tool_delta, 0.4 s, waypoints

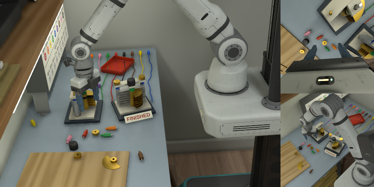R -244 798 1266, 0 100 0, 58 0 81, 73. Base. Camera 924, -3 52 85, 100 6 0

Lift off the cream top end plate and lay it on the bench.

R561536457499500559500
